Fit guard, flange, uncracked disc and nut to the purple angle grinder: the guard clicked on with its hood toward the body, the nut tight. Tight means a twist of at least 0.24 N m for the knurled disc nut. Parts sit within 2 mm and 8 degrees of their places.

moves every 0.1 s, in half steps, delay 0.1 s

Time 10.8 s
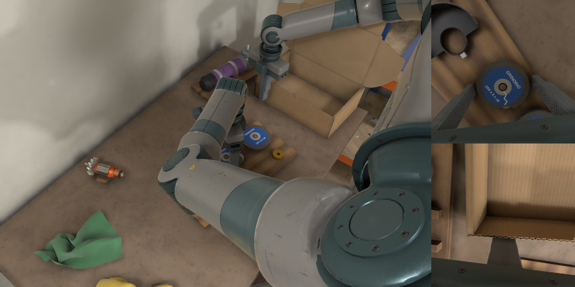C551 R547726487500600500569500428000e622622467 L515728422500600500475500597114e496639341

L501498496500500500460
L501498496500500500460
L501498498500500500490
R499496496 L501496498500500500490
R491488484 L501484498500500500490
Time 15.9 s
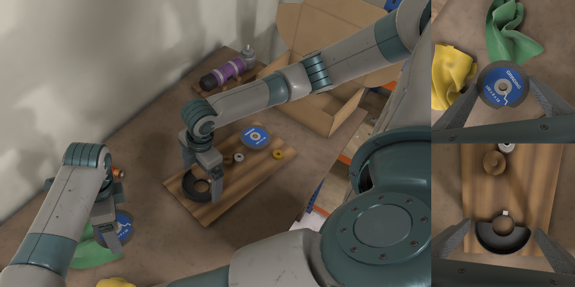C551 R496726397500600500561499421128e572653434 L447708352501600500475500597099e448625268

R502504501
hold
hold
hold
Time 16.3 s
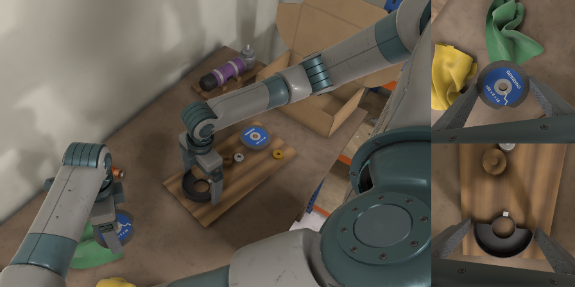C551 R496728397500600500561500421128e573654434 L447708352501600500475500597099e448625268

R503498499501500503460
R503498499502500501460
R503498499500500500460
R503498499500500500490
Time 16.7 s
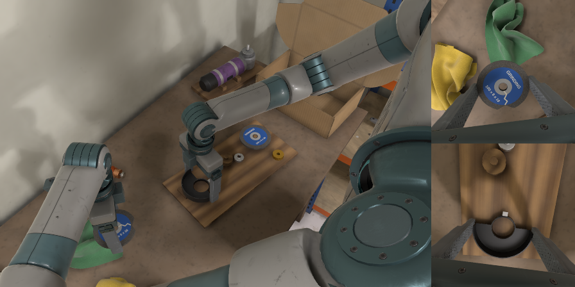C551 R496728397500600500561500421111e573654434 L447708352501600500475500597099e448625268

R503488499500500500490
R500470500500500500490
R500440500
R502406501
R504380512
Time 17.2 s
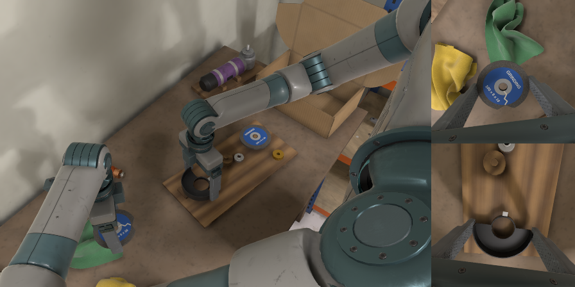C551 R496724397500600500561500420111e572653435 L447708352501600500475500597099e448625268

R510364531
R519374564500498500500
R531398598
R539432629500496500500
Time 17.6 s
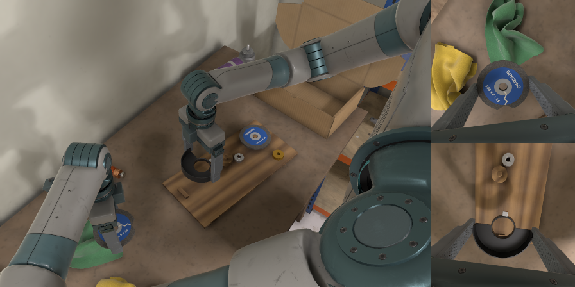C551 R497704401499600500561500421111e572647442 L447708352501600500475500597099e448625268

R545464646 L504496501
R546484657500496500500
R546492657
R545494659
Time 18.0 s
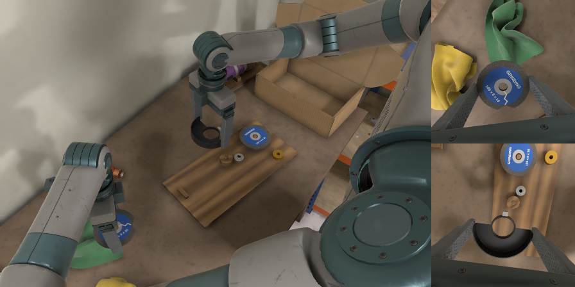C551 R504696423500600500563500422111e582638455 L447708352501600500475500597099e448625268

R546496657502498501500 L501498498
R546496657
R546496657502496501500
R546496657
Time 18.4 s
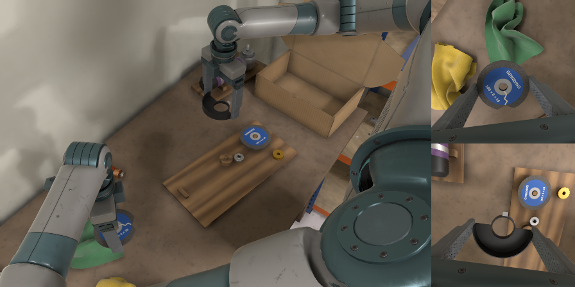C551 R511696449500600500564500423111e595629464 L447708352501600500475500597099e448625268

R545496659
R546496657502498501500
R546496657
R546496657502496501500
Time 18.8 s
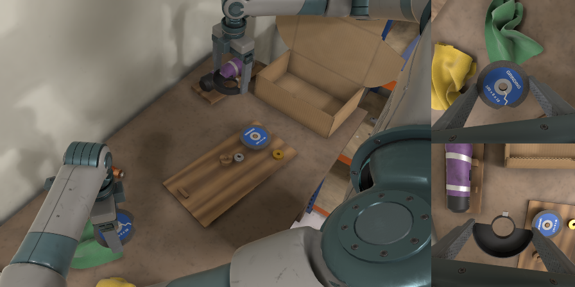C551 R518696475500600500565500424111e603621469 L447708352501600500475500597099e448625268

R546496657
R546496655
R546496655502498501500
R544494650
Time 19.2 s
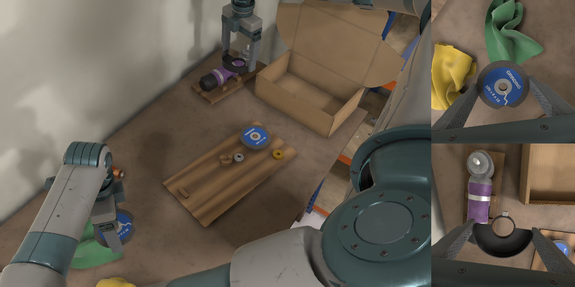C551 R525696501500600499566499425111e605616471 L447708352501600500475500597099e448625268

R541496640502498501500
R533502614
R524508581
R517510548
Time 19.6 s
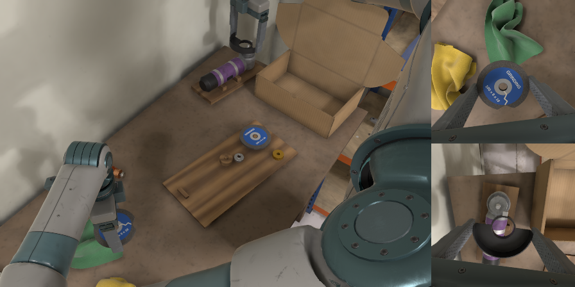C551 R532696525499600499567499426111e598613473 L447708352501600500475500597099e448625268

R507506522
hold
R501496498502500501500
R501496496
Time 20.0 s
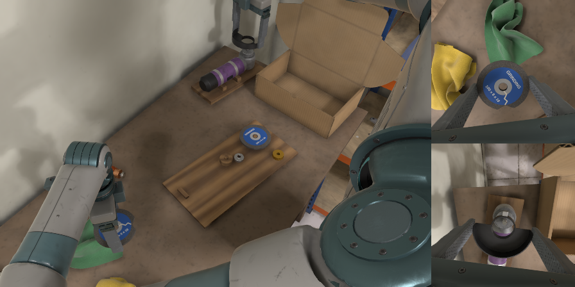C551 R534698532500600500567500426111e594613473 L447708352501600500475500597099e448625268

hold
R501500496
R506512496
R508530496
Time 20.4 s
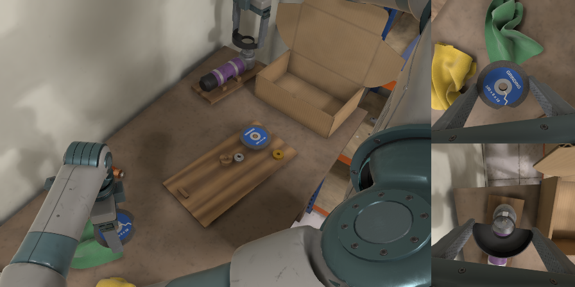C551 R534698532499600500567501426111e594613473 L447708352501600500475500597099e448625268

R508540496
R506544496500500500500
R503538497
R501532496
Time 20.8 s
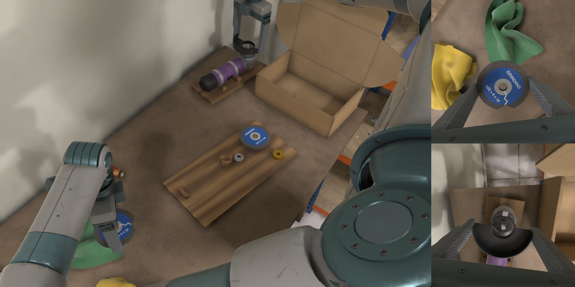C551 R535704532499600500567500426111e592615471 L447708352501600500475500597099e448625268

R501528496
R501526496
R501524496
R501522496
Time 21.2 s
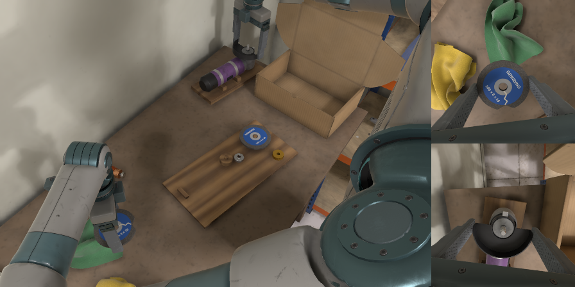C551 R535710532499600500567500426111e589617470 L447708352501600500475500597099e448625268

R501524496
hold
R501522496
hold
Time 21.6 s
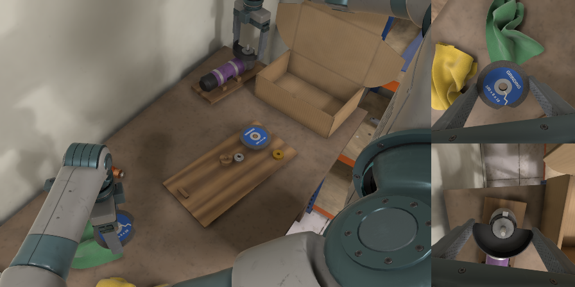C551 R535711532500600500567500426111e587617469 L447708352501600500475500597099e448625268

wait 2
R501514496
R501506496
R501498496
R501492496
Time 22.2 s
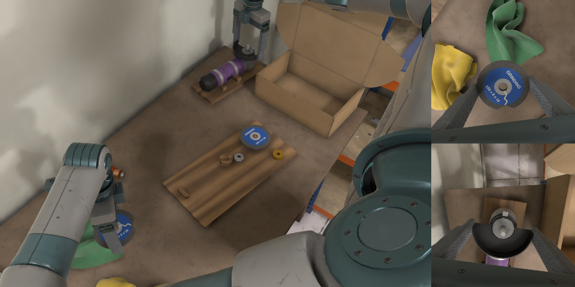C551 R535711532500600500567500426111e588618470 L447708352501600500475500597099e448625268

R501490496
hold
hold
hold
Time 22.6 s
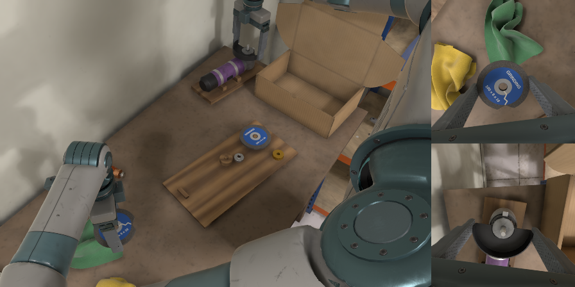C551 R535711532500600500567500426111e590618470 L447708352501600500475500597099e448625268

R502494494
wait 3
R502494494500500500517
hold
R501496496
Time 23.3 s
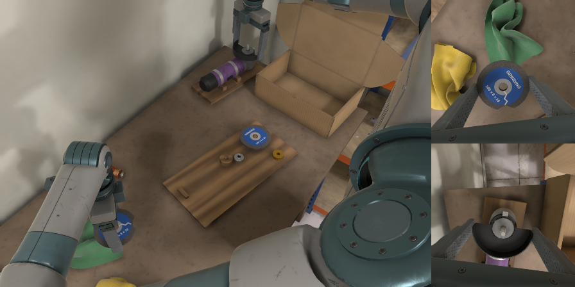C551 R535710532500600500567500426126e590618470 L447708352501600500475500597099e448625268

hold
R501498496
R499482496
R501460492
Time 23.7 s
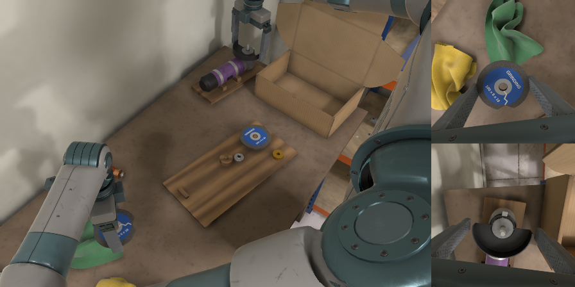C551 R535710532500600500567500426128e589618470 L447708352501600500475500597099e448625268

R499442472
R497434444
R493446402500504500500
R488466368498508499500
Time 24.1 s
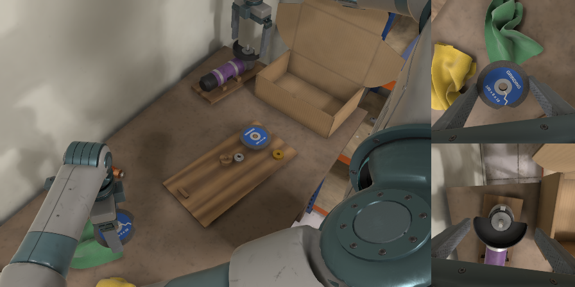C551 R535703529500600501567501426128e596616471 L447708352501600500475500597099e448625268

R486484344498514499500
R484494331498518499500
R486498327497520501500
R486498327497520501500
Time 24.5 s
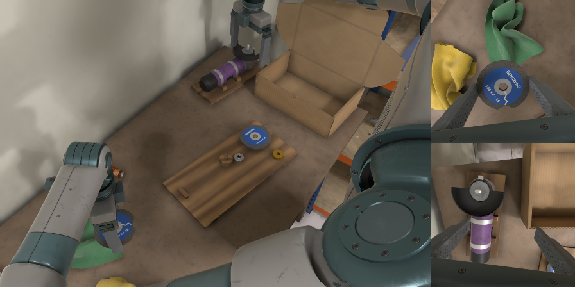C551 R532699507500600501562501422128e609617471 L447708352501600500475500597099e448625268

R486498327496520501500
R486498327496520499500
R484498326498520499500
R484500326498520499500
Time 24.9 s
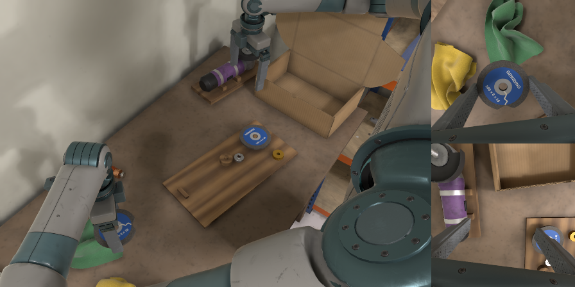C551 R530699479500600501553501415128e614621468 L447708352501600500475500597099e448625268

R484500326498520499500
R483502328498522499500
R484514331498520499500
R484532337498520499500
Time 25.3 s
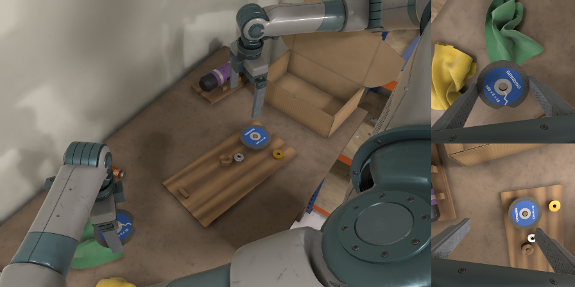C551 R527699451500600501542500409128e611629463 L447708352501600500475500597099e448625268

R488558362498516499500
R491582395498514499500
R496584435
R500574466
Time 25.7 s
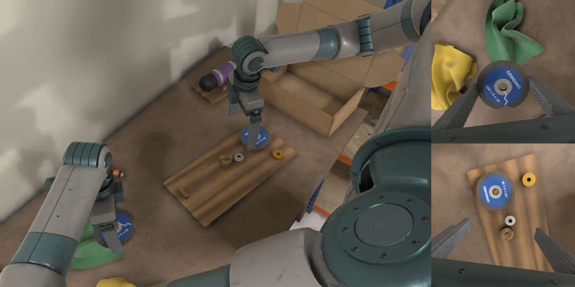C551 R524707428500600500533500406128e605641454 L447708352501600500475500597099e448625268

R503546486
R502524494
hold
hold
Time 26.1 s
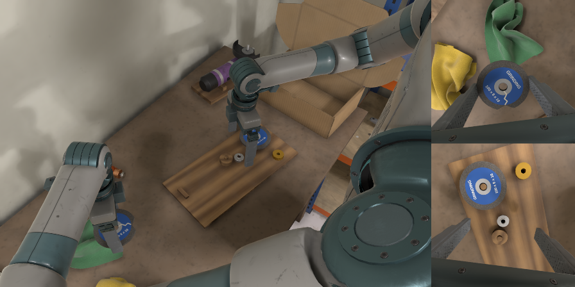C551 R524717424501600499531499405128e605646450 L447708352501600500475500597099e448625268

hold
R501514498501500503460
R502532501501500503460
R503552499502500501460
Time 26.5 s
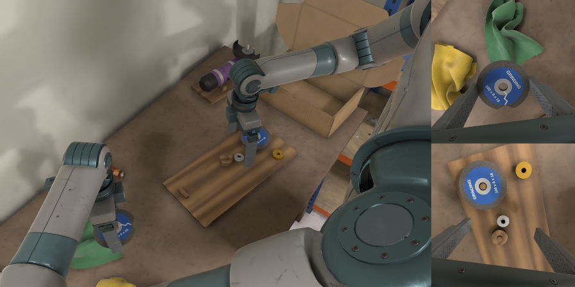C551 R524718424500600499531499405114e605646450 L447708352501600500475500597099e448625268

R503560499502500501460
R503554499502500501473
R500542500
R501526498
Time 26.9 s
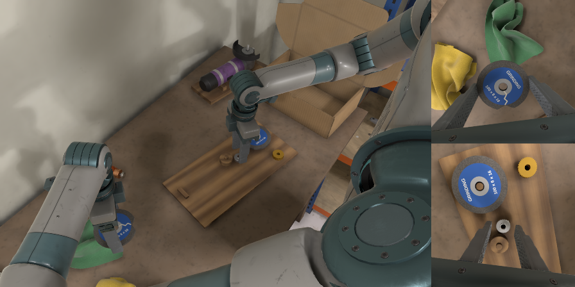C551 R524727424500600500531500405046e606649447 L447708352501600500475500597099e448625268

R501512498
hold
hold
hold
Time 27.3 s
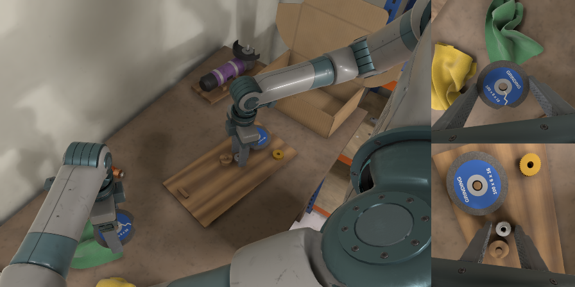C551 R524730424500600500531501405046e605650446 L447708352501600500475500597099e448625268

R503498499500500500460
R503498499500500500460
R503498499500500500469
hold
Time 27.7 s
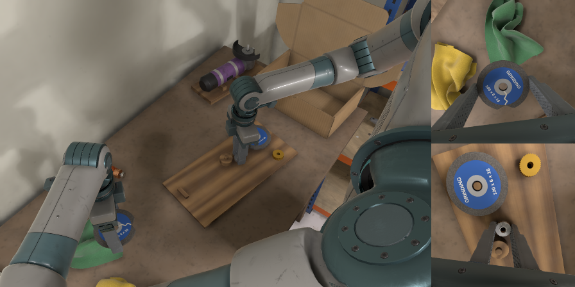C551 R524731424500600500531501405029e606649446 L447708352501600500475500597099e448625268

R501488498
R501468498
R500436500 L509498505
R501400503500498500500 L521498518
R502374518500492500500 L541498540
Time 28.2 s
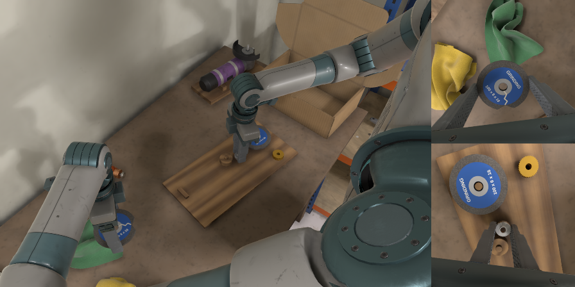C551 R524726424500600501531501405029e606648447 L447708352501600500475500597099e448625268

R505362546500486500500 L564500564
R511378582498480499500 L586500586
R514410622498476499500 L602502601e528530606
R519446649499474497500 L611502612e535528617
